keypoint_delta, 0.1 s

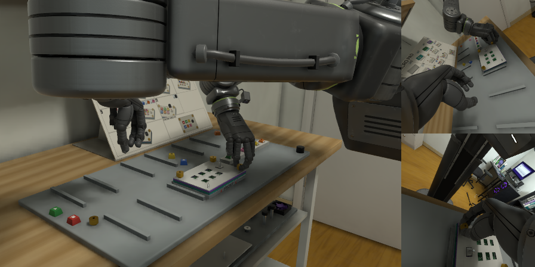R 98 311 776, 0 100 0, 45 0 -89, 7, tips 10 28 105, 22 46 105, 8 50 105, -9 34 55, -18 33 50. L -122 221 636, 0 100 0, -30 0 -95, 21, tips 13 -22 104, 20 -57 105, 5 -56 106, -8 -34 55, -18 -33 50. Base. Camera 361, 1 30 95, 100 -3 0

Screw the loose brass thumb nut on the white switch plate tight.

R500500500503500494497500507t506510497i496498498m497493498r500500499l500500500 L500500500499500496502500505t500500500i500500500m500500500r500500499l499500499 B500500500
